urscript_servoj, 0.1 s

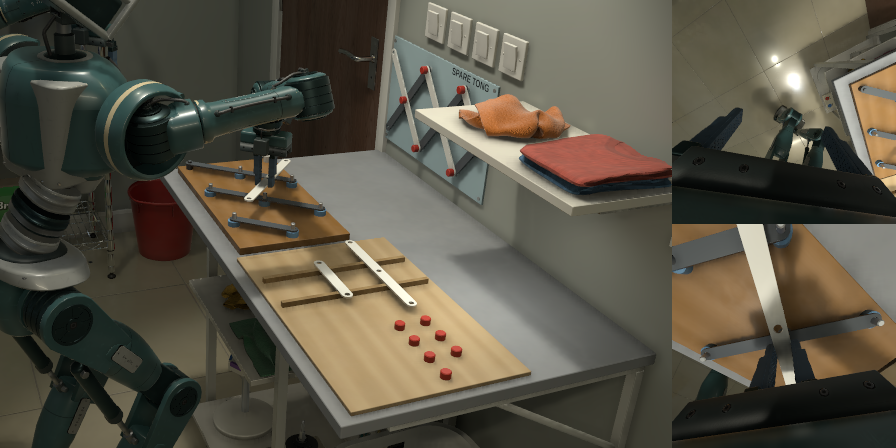R joints 102 28 -112 96 100 -74 38, 470 -112 78, -1 -1 -100, 43 -90 0, 21. L joints 122 81 -95 120 -72 110 -113, 330 358 253, 0 0 -100, 42 -91 0, 110. Torso joints 323. Base. Camera -916 -1443 862, 71 57 -42, 65 -76 7
servoj([1.7788, 0.4943, -1.9504, 1.6670, 1.7398, -1.2929, 0.6649]) # right
rq_move(206) # right
servoj([2.1212, 1.4092, -1.6544, 2.0928, -1.2553, 1.9201, -1.9688]) # left
rq_move(0) # left
set_torso([0.323])
set_base([0.000, 0.000, 0.0000])

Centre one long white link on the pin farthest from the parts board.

servoj([1.7428, 0.3443, -1.9119, 1.5259, 1.7574, -1.3050, 0.7591]) # right
rq_move(255) # right
servoj([2.1209, 1.4105, -1.6547, 2.0930, -1.2556, 1.9192, -1.9701]) # left
